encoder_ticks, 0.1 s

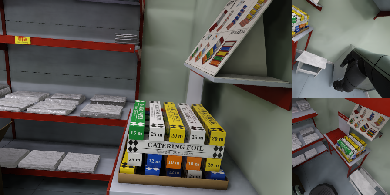R joints 88 -11 136 40 -101 -50, 231 -300 1085, 10 -4 -99, 92 -38 11, 35, tips 20 19 149, 20 93 150, 8 53 89, -13 48 80. Torso joints 827. Base. Camera 653 -516 1210, 8 97 -25, 100 -7 7
3053,1927,3595,2499,895,1484,35,20,19,149,20,93,150,8,53,89,-13,48,80,827,0,0,2048

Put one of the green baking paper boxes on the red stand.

3052,1927,3595,2498,895,1485,36,20,19,149,20,93,150,8,53,89,-14,48,80,827,1,0,2050
